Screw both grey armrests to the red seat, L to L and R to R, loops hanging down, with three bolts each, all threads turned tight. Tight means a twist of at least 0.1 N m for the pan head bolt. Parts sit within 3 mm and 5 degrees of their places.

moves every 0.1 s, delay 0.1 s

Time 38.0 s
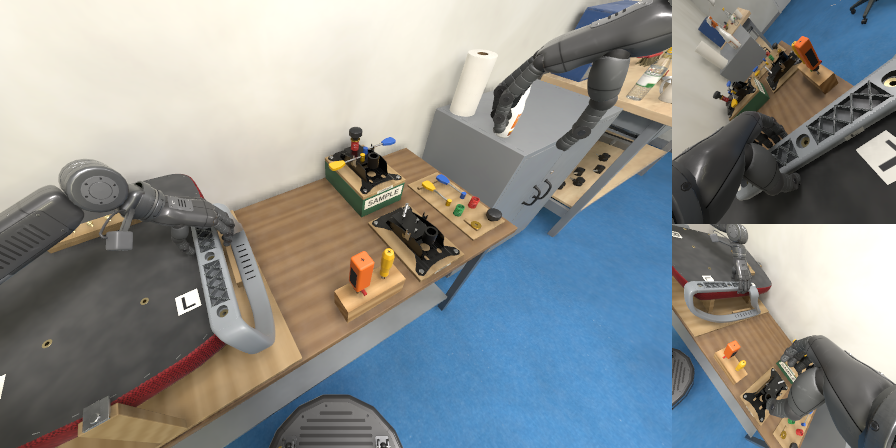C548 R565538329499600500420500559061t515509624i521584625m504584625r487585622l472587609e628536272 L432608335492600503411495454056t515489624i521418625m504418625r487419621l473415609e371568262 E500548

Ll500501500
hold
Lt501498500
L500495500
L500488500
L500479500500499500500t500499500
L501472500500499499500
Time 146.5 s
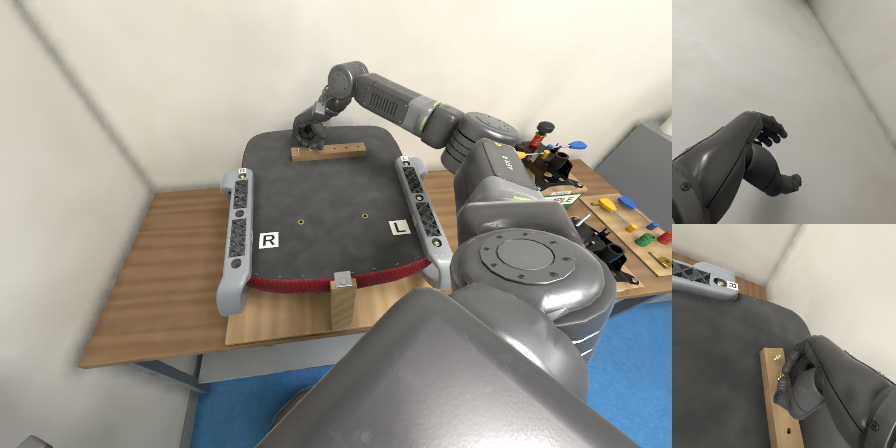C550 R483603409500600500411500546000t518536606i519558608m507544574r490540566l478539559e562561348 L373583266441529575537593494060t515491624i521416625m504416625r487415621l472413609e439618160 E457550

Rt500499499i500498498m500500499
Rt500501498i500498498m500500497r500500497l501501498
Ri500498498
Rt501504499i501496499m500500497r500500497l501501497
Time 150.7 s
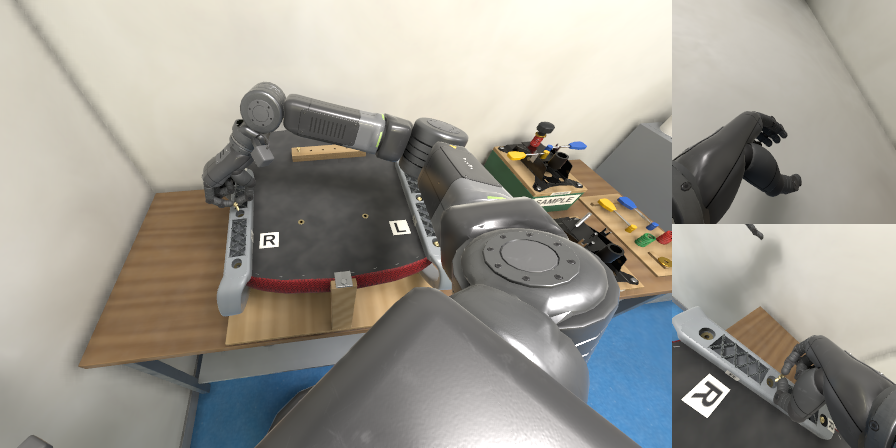C550 R446597348500600500404500473000t518535606i519555608m507545564r490542557l478541552e544564351 L373583266441529575537593494060t515491624i521416625m504416625r487415621l472413609e439618160 E457550

R500504500
R500509500
R500511500
R500509500
R500505500
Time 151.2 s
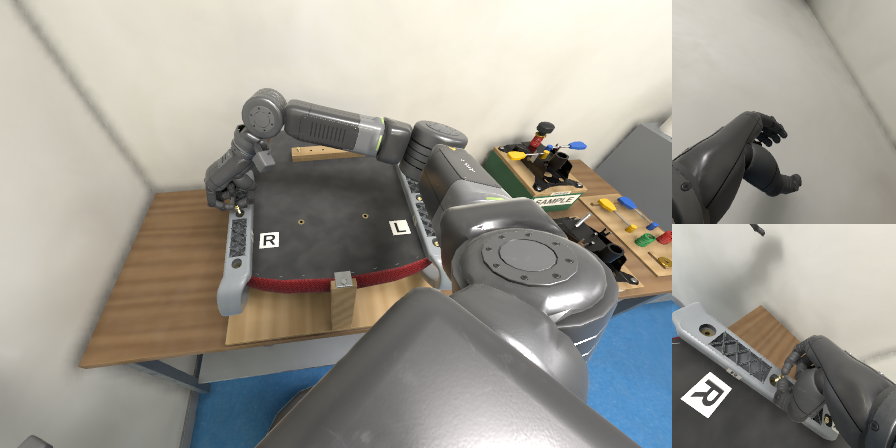C550 R446600349500600500404500474000t518535606i519555608m507545564r490542557l478541552e545566351 L373583266441529575537593494060t515491624i521416625m504416625r487415621l472413609e439618160 E457550

hold
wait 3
R500500500
R500502500
R500504500
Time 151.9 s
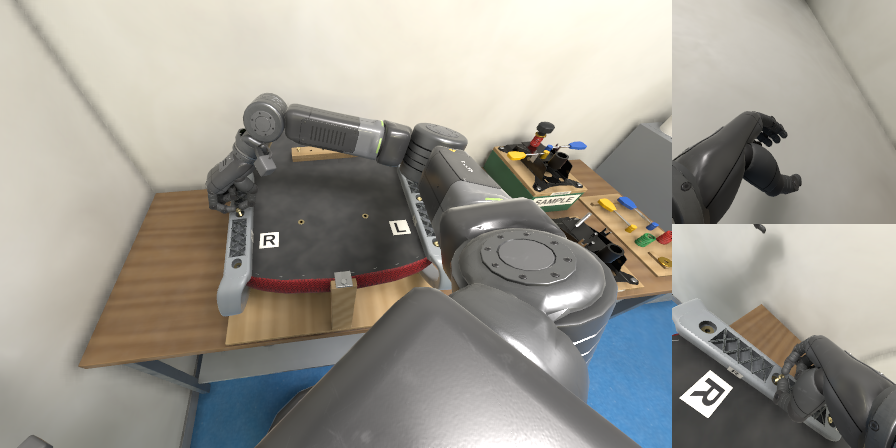C550 R446602349500600500404500473000t518535606i519555608m507545564r490542557l478541552e545566351 L373583266441529575537593494060t515491624i521416625m504416625r487415621l472413609e439618160 E457550

R500505500
R499505500
R499503499
R500501499
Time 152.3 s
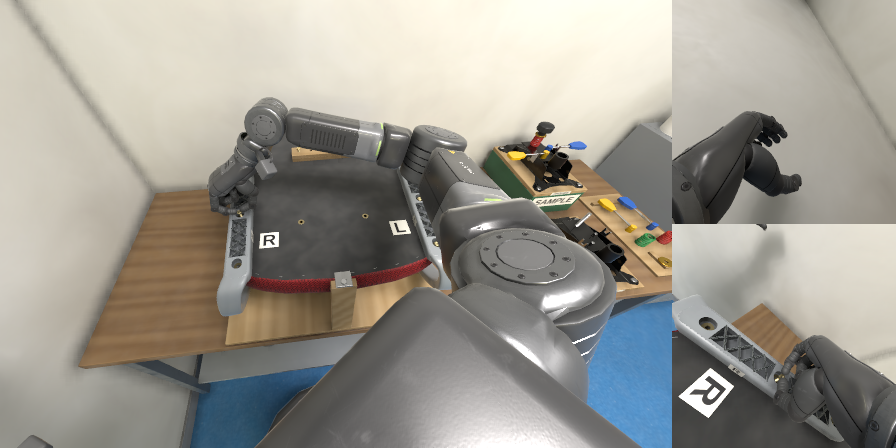C550 R446604349500600500404500473000t518535606i519555608m507545564r490542557l478541552e545567350 L373583266441529575537593494060t515491624i521416625m504416625r487415621l472413609e439618160 E457550

hold
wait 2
R499499500
hold
hold
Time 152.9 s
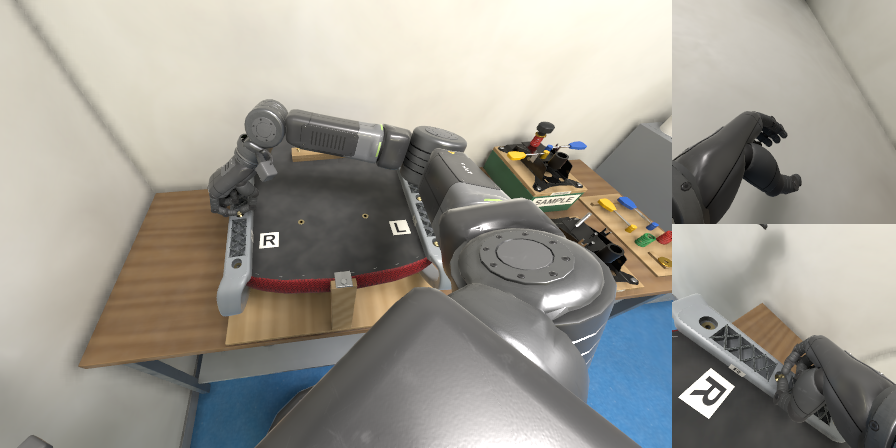C550 R446605349500600500404500473000t518535606i519555608m507545564r490542557l478541552e545568350 L373583266441529575537593494060t515491624i521416625m504416625r487415621l472413609e439618160 E457550

hold
Rt500502500i500498499
Rt500499500i500499500
Ri500501500
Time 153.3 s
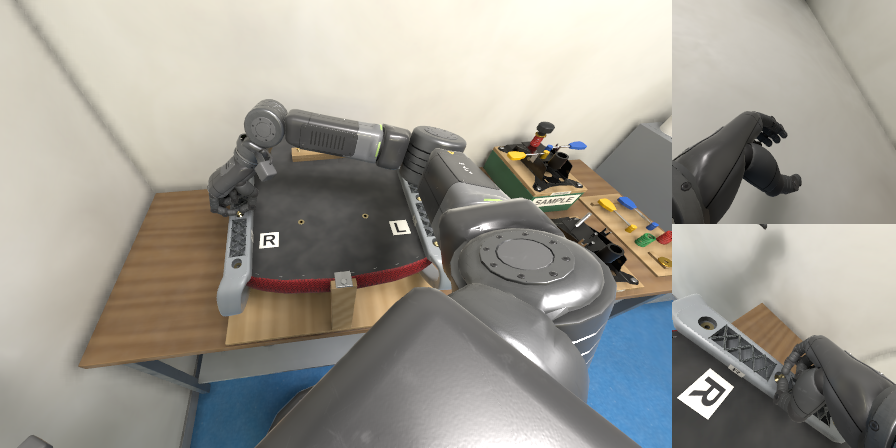C550 R446605349500600500404500473000t518535607i519555608m507545564r490542557l478541552e545568350 L373583266441529575537593494060t515491624i521416625m504416625r487415621l472413609e439618160 E457550

Rt500498500i500502500
Rt500497500i500504500
Rt500497500i499506500m500499505r500500502l500499502
Rt500499500m500500506r500497504l501497503
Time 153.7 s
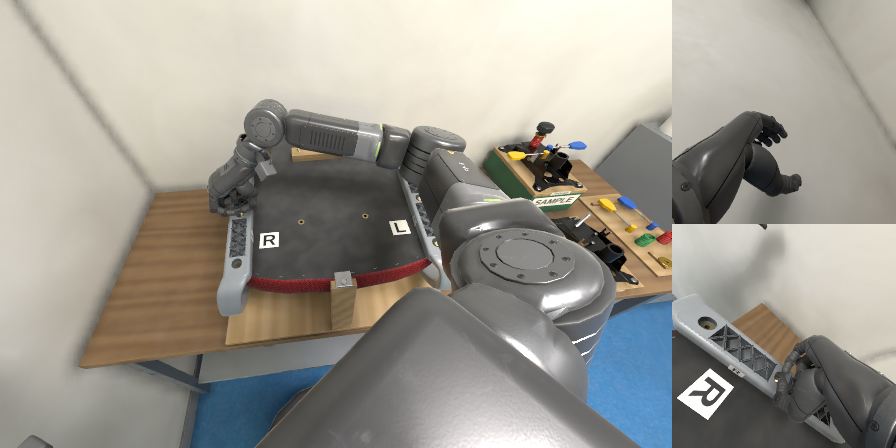C550 R446605349500600500404500473004t518533606i519558608m507545564r490542557l478541552e545568350 L373583266441529575537593494060t515491624i521416625m504416625r487415621l472413609e439618160 E457550

Rm500500506r500498506l500499505
Rm499500505r500500504
Rm499499504r500500504l500500503
hold
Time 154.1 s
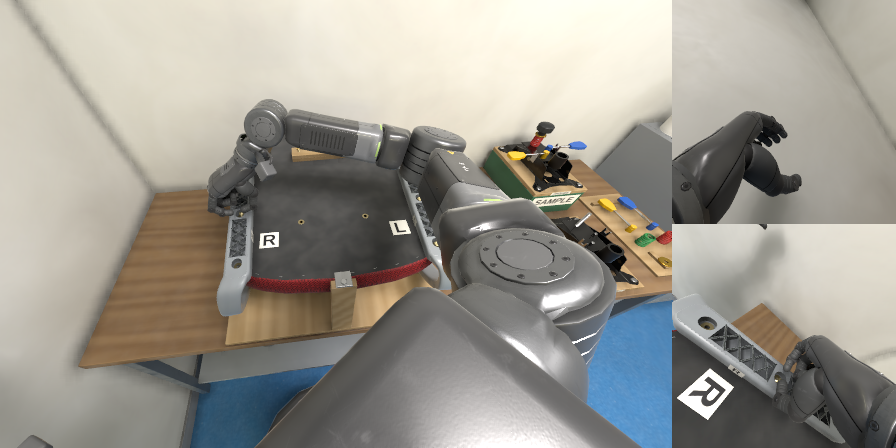C550 R446605349500600500404500473006t518532606i518562608m506544572r490541563l478539557e545568350 L373583266441529575537593494060t515491624i521416625m504416625r487415621l472413609e439618160 E457550

Rm500500502r500500502l501500502
R500495500r500500502
R500487500
R502480503500501500500
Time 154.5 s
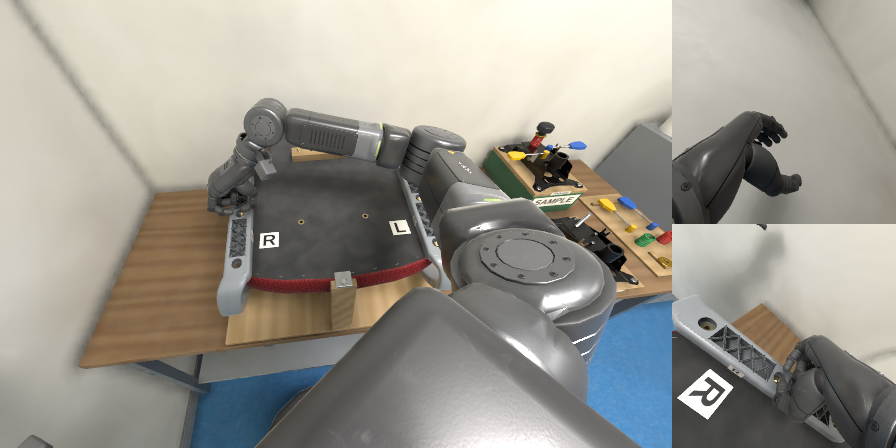C550 R446603349500600500404500473006t518532606i518562608m506544574r490540566l479539559e545567350 L373583266441529575537593494060t515491624i521416625m504416625r487415621l472413609e439618160 E457550

R505475510500504500500
R511478522500508500500
R518487536500513500500
R522495544500516500500
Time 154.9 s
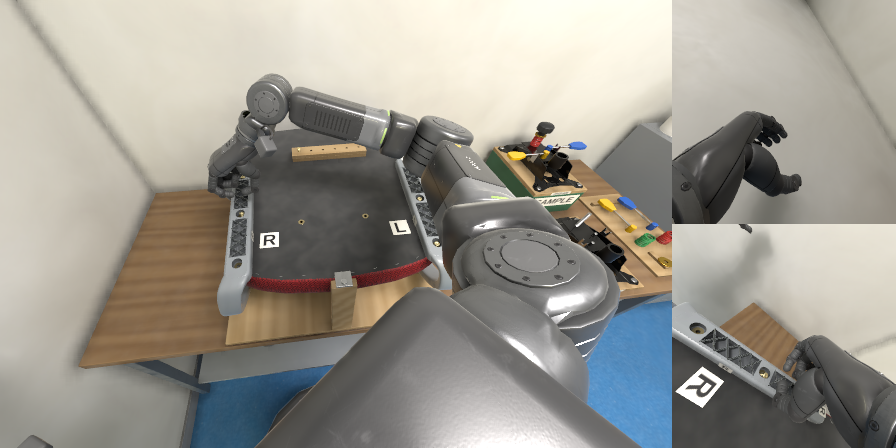C550 R449595355500600500402500481006t518532606i518562608m506544574r490540566l479539559e546564351 L373583266441529575537593494060t515491624i521416625m504416625r487415621l472413609e440618160 E457550

R522498546501517500500e519492499
R522499546501517500500e516492499
R522499546500517500500e512494499
R521498545500517500500
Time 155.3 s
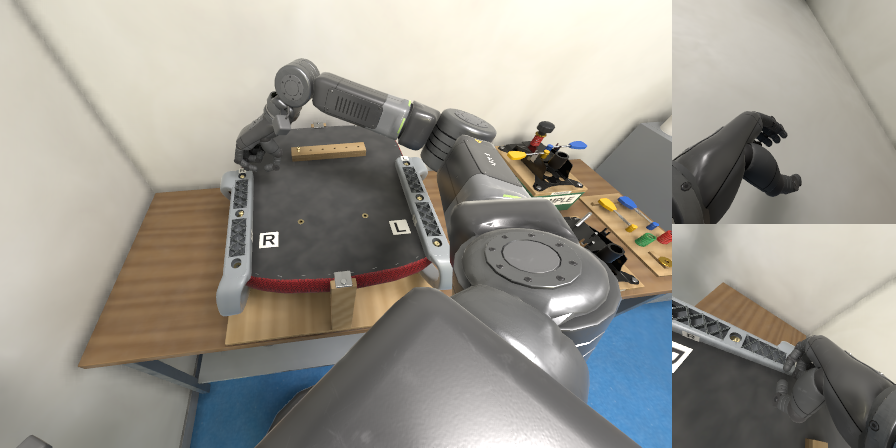C550 R459594375499600500400499506006t518532606i518562608m506544574r490540566l479539559e554561351 L373583266441529575537593494060t515491624i521416625m504416625r487415621l472413609e439618160 E457550

R522499545500517499500
R522498545501517499500
R521498544501516500500
R520500542501515500500
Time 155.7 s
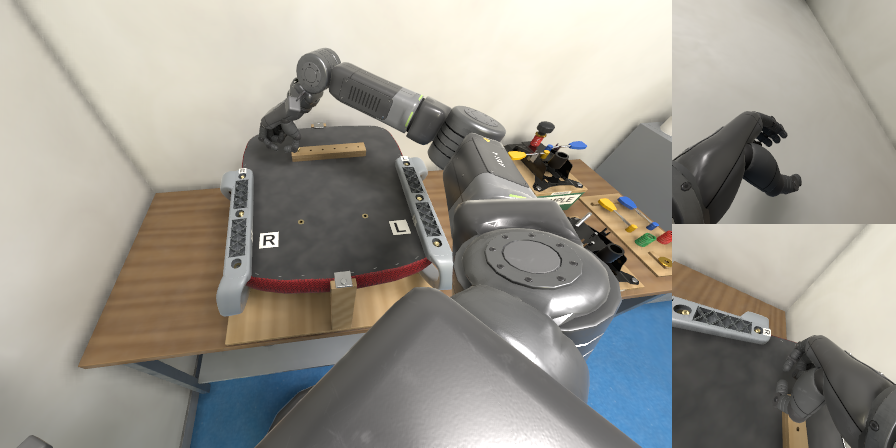C550 R468594394500600500405500531006t518532606i518562608m506544574r490540566l479539559e557559350 L373583266441529575537593494060t515491624i521416625m504416625r487415621l472413609e439618160 E457550

R518505537500514500500
R512509526500510500500
R505511512
R500509502501501499500
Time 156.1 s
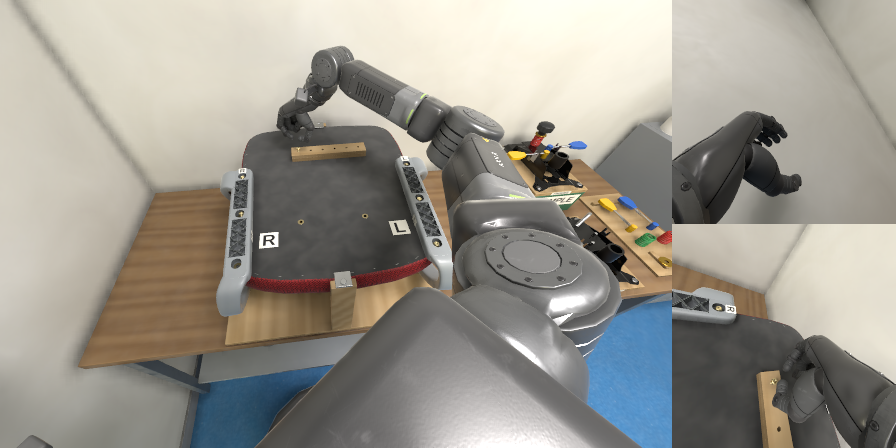C550 R475596408500600499411500547006t518532606i518562608m506544574r490540566l479539559e556559350 L373583266441529575537593494060t515491624i521416625m504416625r487415621l472413609e439618160 E457550

hold
hold
hold
hold
hold
